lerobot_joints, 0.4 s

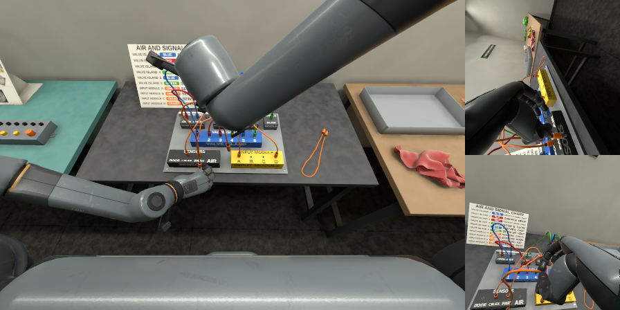R joints 137 41 -118 131 70 -56 155, 489 66 385, 15 31 -94, 91 -42 0, 0, tips 17 35 108, 24 50 109, 6 45 64, -14 42 56. L joints 64 72 -125 126 -52 -42 71, 399 114 128, 68 9 -73, -19 98 -6, 24, tips 17 -26 123, 25 -67 125, 6 -68 124, -14 -68 121. Torso joints 773. Base. Head 0 57. Camera 120 0 714, 54 0 -84, 0 -100 0
{"right_j1.pos": 137.3, "right_j2.pos": 40.9, "right_j3.pos": -118.4, "right_j4.pos": 130.8, "right_j5.pos": 70.0, "right_j6.pos": -55.8, "right_j7.pos": 155.0, "right_grip.pos": 0, "right_thumb_x.pos": 17.4, "right_thumb_y.pos": 35.1, "right_thumb_z.pos": 108.1, "right_index_x.pos": 24.2, "right_index_y.pos": 50.3, "right_index_z.pos": 109.3, "right_middle_x.pos": 5.6, "right_middle_y.pos": 44.8, "right_middle_z.pos": 63.6, "right_ring_x.pos": -13.5, "right_ring_y.pos": 42.5, "right_ring_z.pos": 56.3, "left_j1.pos": 64.1, "left_j2.pos": 72.0, "left_j3.pos": -124.9, "left_j4.pos": 126.1, "left_j5.pos": -52.0, "left_j6.pos": -42.2, "left_j7.pos": 71.5, "left_grip.pos": 25, "left_thumb_x.pos": 16.9, "left_thumb_y.pos": -26.5, "left_thumb_z.pos": 123.1, "left_index_x.pos": 25.4, "left_index_y.pos": -67.2, "left_index_z.pos": 124.5, "left_middle_x.pos": 5.6, "left_middle_y.pos": -67.7, "left_middle_z.pos": 124.2, "left_ring_x.pos": -14.4, "left_ring_y.pos": -67.7, "left_ring_z.pos": 120.8, "t1.pos": 773.4, "forward.pos": 0.0, "left.pos": 0.0, "turn_left.pos": 0.0, "pan.pos": 0.0, "tilt.pos": 57.3}

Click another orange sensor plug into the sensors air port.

{"right_j1.pos": 134.6, "right_j2.pos": 40.1, "right_j3.pos": -119.3, "right_j4.pos": 126.2, "right_j5.pos": 69.0, "right_j6.pos": -54.4, "right_j7.pos": 152.0, "right_grip.pos": 0, "right_thumb_x.pos": 18.4, "right_thumb_y.pos": 42.8, "right_thumb_z.pos": 104.7, "right_index_x.pos": 24.2, "right_index_y.pos": 43.9, "right_index_z.pos": 105.3, "right_middle_x.pos": 5.6, "right_middle_y.pos": 44.8, "right_middle_z.pos": 63.6, "right_ring_x.pos": -13.4, "right_ring_y.pos": 42.5, "right_ring_z.pos": 56.2, "left_j1.pos": 64.1, "left_j2.pos": 72.1, "left_j3.pos": -124.9, "left_j4.pos": 126.1, "left_j5.pos": -52.0, "left_j6.pos": -42.2, "left_j7.pos": 71.5, "left_grip.pos": 25, "left_thumb_x.pos": 16.9, "left_thumb_y.pos": -27.1, "left_thumb_z.pos": 123.1, "left_index_x.pos": 25.0, "left_index_y.pos": -66.8, "left_index_z.pos": 124.6, "left_middle_x.pos": 5.6, "left_middle_y.pos": -67.8, "left_middle_z.pos": 124.2, "left_ring_x.pos": -14.8, "left_ring_y.pos": -67.6, "left_ring_z.pos": 120.9, "t1.pos": 773.4, "forward.pos": 0.0, "left.pos": 0.0, "turn_left.pos": 0.0, "pan.pos": 0.0, "tilt.pos": 57.2}
